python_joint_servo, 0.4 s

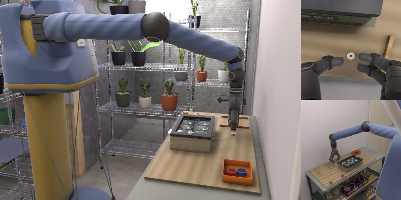R joints 92 14 -116 57 -69 15 49, 979 -127 50, 0 0 -100, 5 100 0, 32, tips 0 -28 159, 15 27 160, -15 27 160. Torso joints 756. Base. Camera 870 -1510 551, -21 94 -26, 98 22 -1
arm.servo_j([1.609, 0.241, -2.028, 0.996, -1.208, 0.264, 0.851])
arm.gripper.move(0.032)
arm.move_thumb(0.000, -0.028, 0.159)
arm.move_index(0.015, 0.027, 0.160)
arm.move_middle(-0.015, 0.027, 0.160)
torso.move(0.756)
base.move(0.000, 0.000, 0.000)

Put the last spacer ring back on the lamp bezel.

arm.servo_j([1.574, 0.230, -2.032, 0.966, -1.186, 0.250, 0.841])
